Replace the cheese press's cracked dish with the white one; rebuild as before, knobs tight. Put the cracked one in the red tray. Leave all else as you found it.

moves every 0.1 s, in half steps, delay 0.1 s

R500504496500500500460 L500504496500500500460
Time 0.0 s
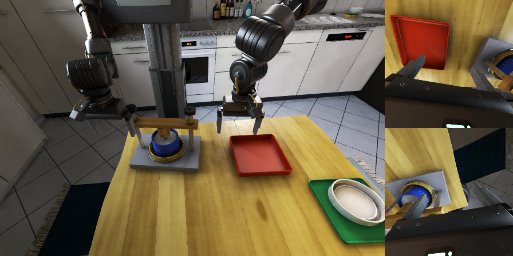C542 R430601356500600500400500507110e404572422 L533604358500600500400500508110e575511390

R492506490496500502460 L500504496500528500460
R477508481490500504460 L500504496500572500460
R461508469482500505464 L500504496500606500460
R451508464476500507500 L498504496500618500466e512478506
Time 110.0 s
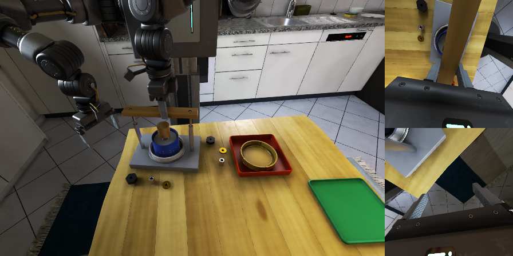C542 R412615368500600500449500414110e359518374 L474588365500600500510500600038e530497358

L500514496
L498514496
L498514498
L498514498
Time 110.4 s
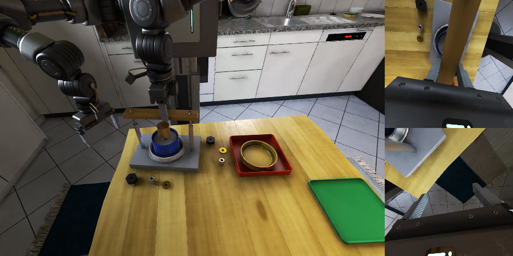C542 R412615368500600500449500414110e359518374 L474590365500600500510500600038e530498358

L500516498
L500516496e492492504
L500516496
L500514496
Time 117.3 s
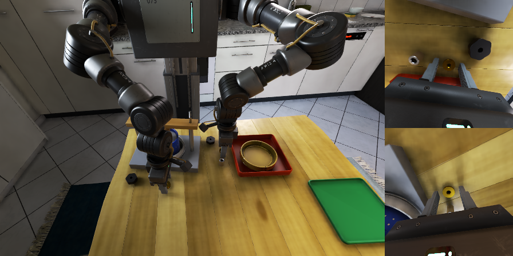C542 R471639330500600500490500401048e431539360 L525640368500600500510500599049e575537361

hold
R502504496500500500475 L500504496502500500475
hold
hold
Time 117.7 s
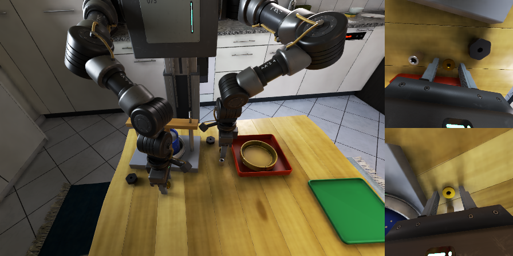C542 R471639330501600500490500400038e431539360 L526640368500600500510500599049e575537361

R500506494
hold
hold
R502506496500500500493
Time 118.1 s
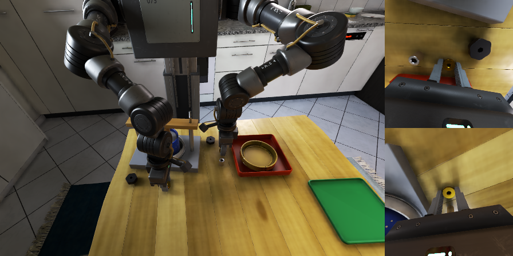C542 R471639330501600500490500400029e431539360 L526640368500600500510500599029e575537361

L500504498500500500492
hold
hold
R500506494502500502504
hold
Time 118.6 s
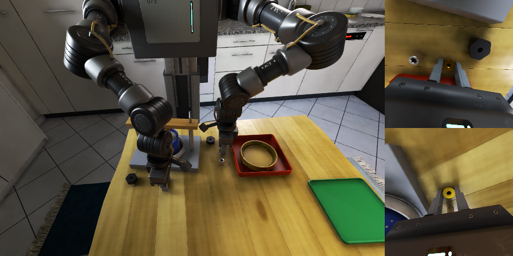C542 R471639330500600500490500400029e431539360 L525640368500600500510500599029e575537361

hold
R502506496500500500500
hold
hold
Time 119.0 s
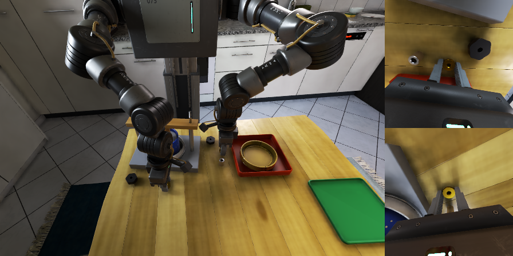C542 R471639330500600500490500400029e431539360 L526640368500600500510500599029e576537361

R500490496 L500488496
R500470498 L500470496
R496442506 L496444492
R490422516e446418485 L490426492e496430494
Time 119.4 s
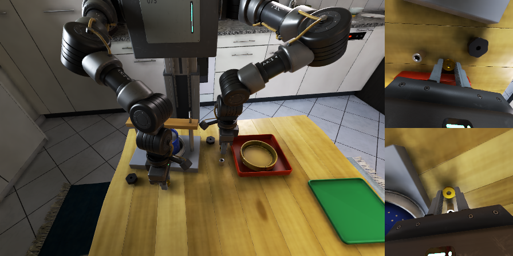C542 R471634331500600500490500400029e428535359 L525634368500600500510500599029e576533360

R482404526e434406487 L484406486e490412492
R478398532e432402491 L478400484e488406496
R475394538e432404497 L474396482e484402500
R473396542e434410503 L470396480
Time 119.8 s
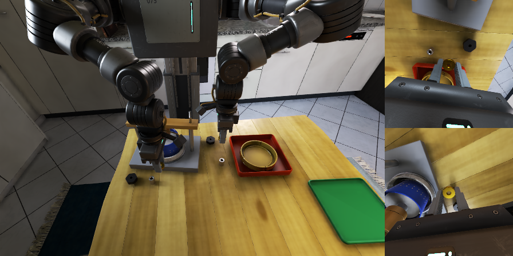C542 R467613337500600499490499400029e417518357 L522614365500600500510500600029e574516359

R469398544e434410509 L466396482
R465402548e438412515 L460400481
R461406551e442402523 L454402483
R459408555e442394531 L446404485
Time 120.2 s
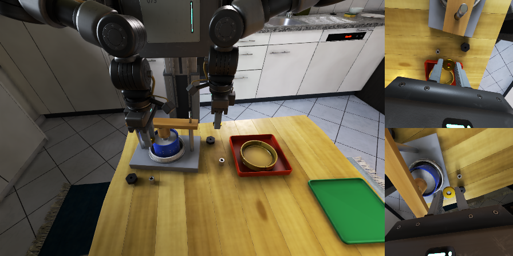C542 R460593347500600499490499400029e406502360 L514593362500600500510500599029e569500361

R453416561e440404535 L438414491
R449426567e431422537 L432426495
R445450567e434446533 L430450499
R447474561e440462529 L436478503
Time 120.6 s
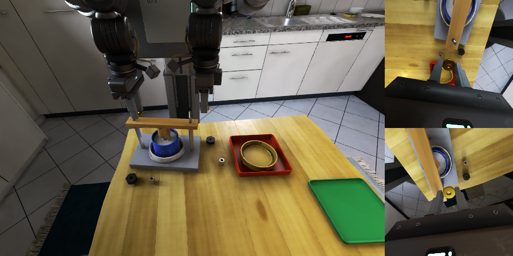C542 R452579358500600499490499400029e397491364 L503579361500600500510500600029e562490362

R457506547e456484517 L450510505
R472526532 L464528506
R486534516 L480534502
R496528504 L492526496
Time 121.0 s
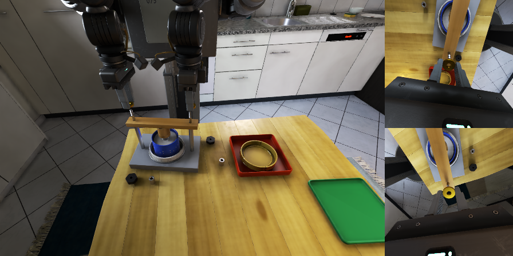C542 R444581368500600500490500400029e387490367 L494581363500600500510500599029e551490360

L498516496
R502508498
hold
hold
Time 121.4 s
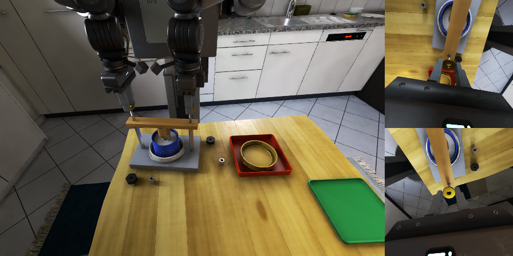C542 R444582368500600500490500400029e387491366 L494583363500600500510500600029e550492359

hold
L500504496
R500508496 L500508498
R502512496 L500512498
R502514496 L500514498
R502514496 L498516496
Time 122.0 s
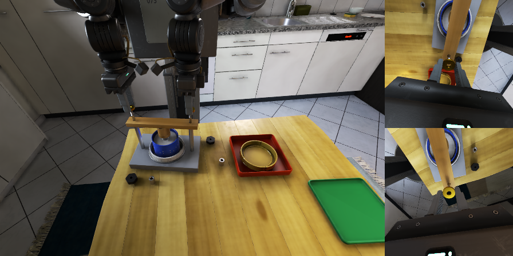C542 R444584368500600500490500401029e388493366 L494584363500600500510500599029e550493359

R500514496 L498516496
R500514496 L500516496
R500514496 L500514496
R502516498 L500514498
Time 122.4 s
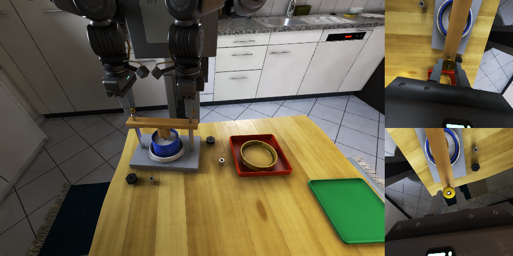C542 R444586368500600500490500400029e388494365 L494586363500600500510500599029e550495358

R502516498 L500514496
R502516496 L500516496
R500514496 L498516496
R502514496 L500516498
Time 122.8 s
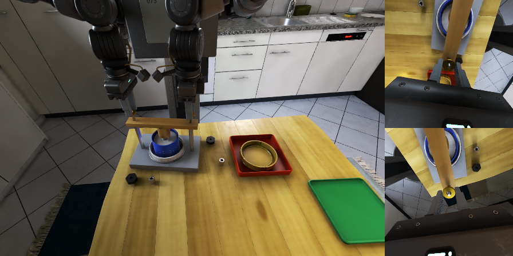C542 R444588368500600500490500401029e388496364 L494589363500600500510500599029e550497358

R502514496 L500514496
R502516496 L500514496
R500516496 L500514496
R500514496 L500516496
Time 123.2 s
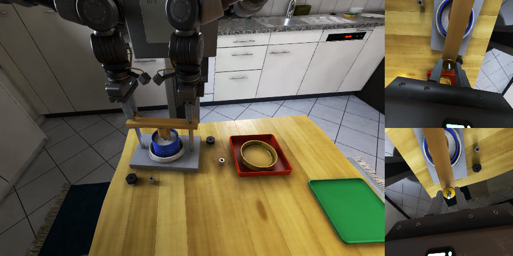C542 R444591368500600500490500400029e389498364 L494591363500600500510500599029e549498357

R500514496 L500516496
R502514496 L500516496
R502516496 L500516496
R502516496 L500514496
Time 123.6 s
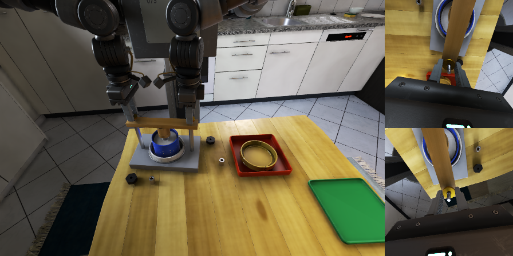C542 R444593368500600500490500401029e389500363 L494593363500600500510500599029e549500357

R500516498 L500514496
R500514498 L500514496
hold
hold
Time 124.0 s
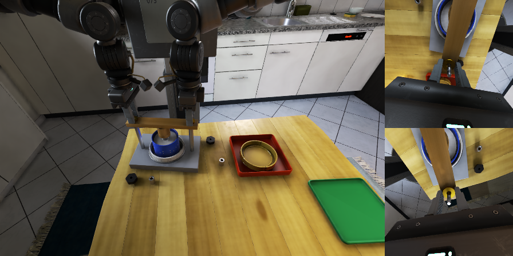C542 R444595368500600500490500400029e389502363 L494596363500600500510500599029e549502356

L500504496
hold
hold
R502504496500500500515 L500504496500500500515
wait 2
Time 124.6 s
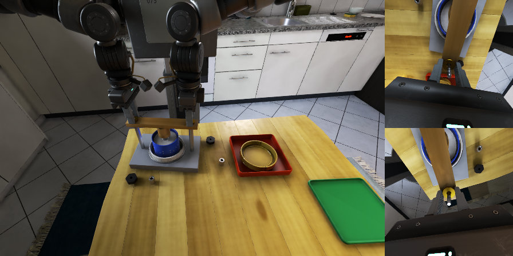C542 R444595368500600500490500400043e389502363 L494596363500600500510500600042e549502356

hold
R500494496 L498496498
R500476496 L498484498
R504450494e500442516 L504472496
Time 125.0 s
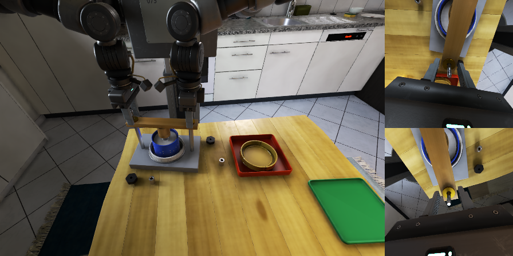C542 R444594368500600500490500400044e389502363 L494595363500600500510500599044e549502356

R510428490e504426522 L514468496
R520428482e514426522 L526474494
R528446472 L538486491
R537480458502500500496 L548504485
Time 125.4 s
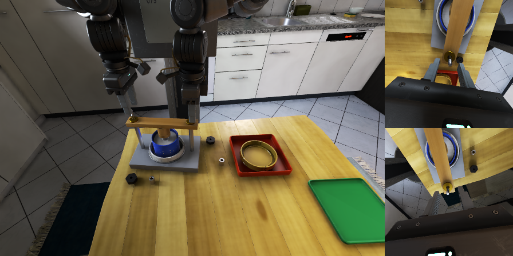C542 R446581366500600500490500401044e389492366 L497589363500600500510500599044e552497358

R541512443 L558524479e552500509
R541542433 L560546475500500500496e548514507
R537566425 L558564473
R529584422 L552576475
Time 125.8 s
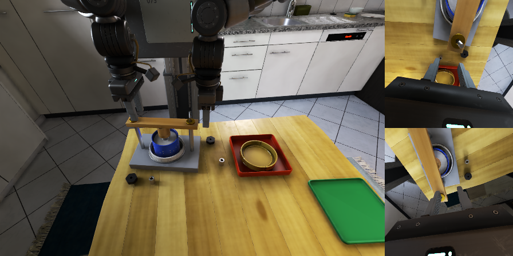C542 R454584356500600501490501401040e397492364 L508594359500600500510500600042e562499359

R523596424 L546582475
R515600430 L538584475
R511606436e532560486 L534590474
R505610442 L528590476
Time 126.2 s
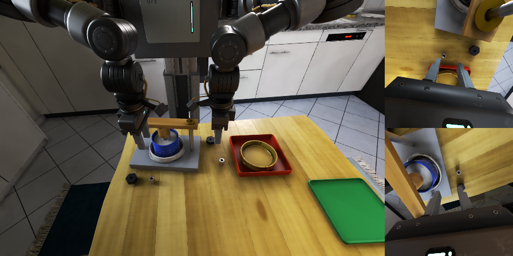C542 R458602342500600501490501401040e406506359 L517610355500600500510500599040e569511358

R503614450 L524588478e510546500
R501608462 L518576482
R500596474 L510562486
R498572486 L504544492
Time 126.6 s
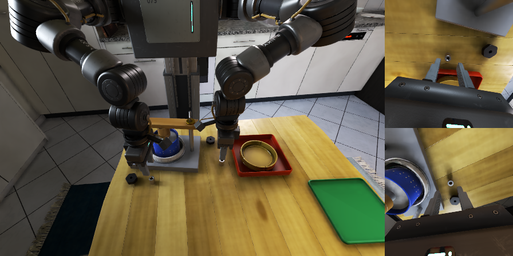C542 R458624333500600501490501400040e414524357 L522627351500600500510500600040e571524358

R500548494 L502530496
R500528496 L502518496
hold
hold
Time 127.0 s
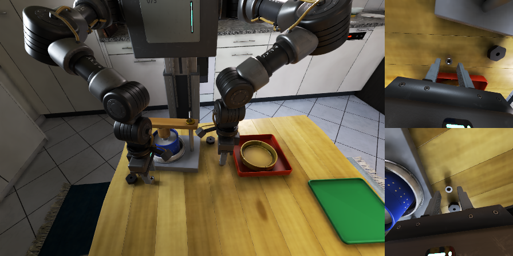C542 R458630333501600500490500400040e415529357 L522630351500600500510500600040e571527358

hold
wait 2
R500516496 L498514498
R500528496 L498526498
R500538496 L498536498
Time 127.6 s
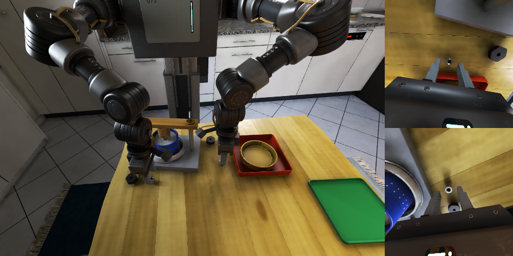C542 R458631333501600500490500400040e415529357 L522631351500600500510500600040e571527358

R502538496 L500538496
R502536496 L500536498
R502532496 L500530498
R500522496 L500520498
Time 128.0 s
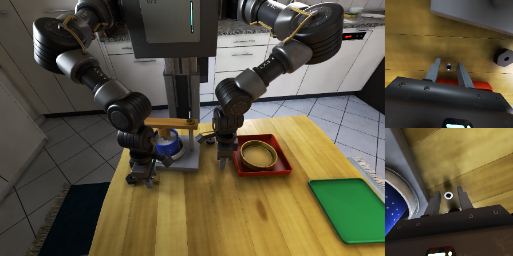C542 R458638333501600500490500400040e417535358 L522638351500600500510500600040e569533358

hold
hold
R500504498500500502473 L498504496500498500473
hold
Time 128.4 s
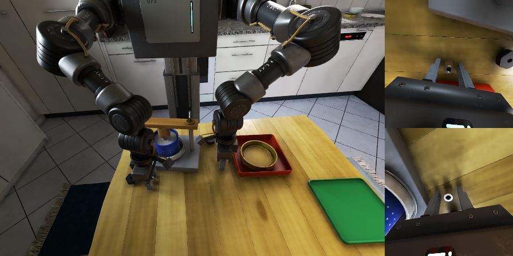C542 R458639333500600500490500400037e417536358 L522639351500600500510500600040e569534358

R502504496
hold
hold
hold
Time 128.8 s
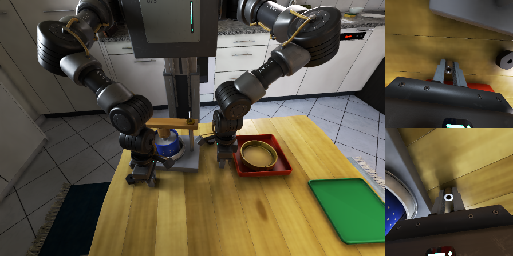C542 R458639333500600500490500400018e417536358 L522639351500600500509500600019e569534358

R500504496500500500494
L500504498502500498493
L500504498502500498504
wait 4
R502488496e484468498 L500488496
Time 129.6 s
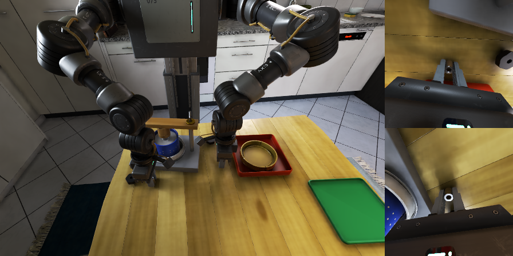C542 R458639333500600500490500400018e417536358 L522639351500600500509500600019e569534358

R500468496e480452496 L500470498
R500440498 L498444500
R500422502 L496428506e516432500
R498402504 L490408506500502500500e514418504
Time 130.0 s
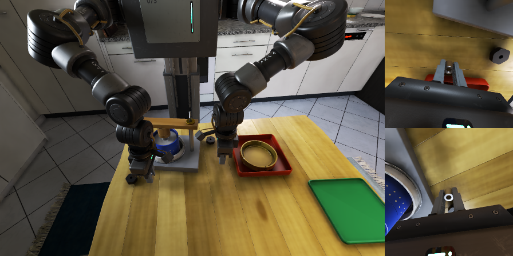C542 R458628333500600500490500400018e415527357 L522629352500600500509500600019e570527358

R494394506 L486398510e508410504
R492386512 L482392510e508406508
R488390520502500500500 L480396514e500410510
R486390528 L474396514e494412512
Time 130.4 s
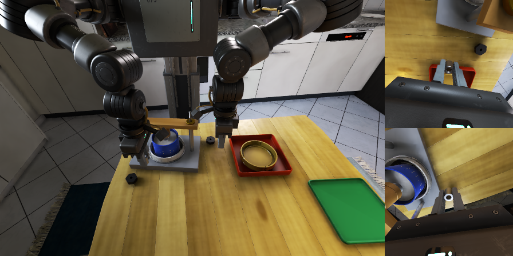C542 R457607336500600500490500400018e408511358 L519609354500600500510500600019e571511359

R484392534 L468394514e486406514
R477402546 L460402515e478410516
R473406556 L452404517e470412518
R469420570 L442414519
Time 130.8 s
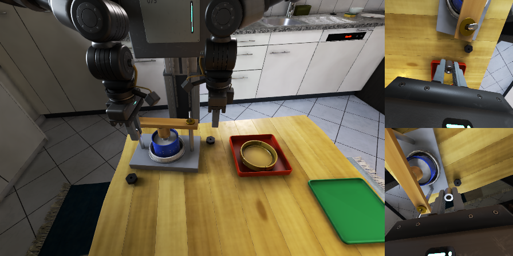C542 R452586345500600500490500400018e399496362 L511588358500600500510500600019e566495361

R467434580 L434426519
R465460586e446450531 L432454517
R467486582e456464525 L436480515
R477514566 L448510509
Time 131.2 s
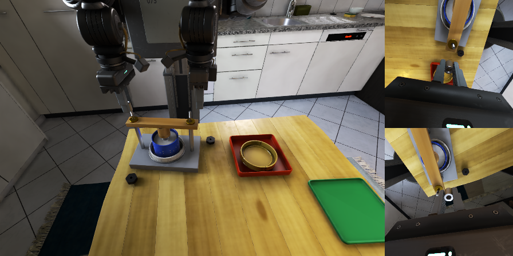C542 R446576362500600499490499400018e389487367 L499577362501600500510500600019e555487362

R487532544 L462528503
R498534522 L480532500
R500528504 L492526496
R502516498
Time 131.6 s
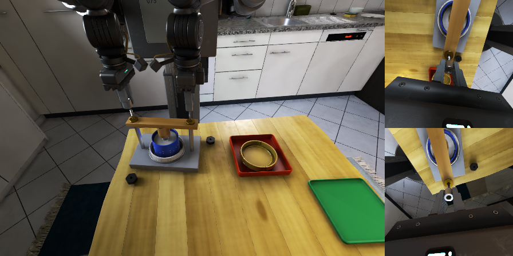C542 R444581368500600500490500400018e387491367 L494582363500600500510500600019e550491360

hold
hold
hold
L500504496
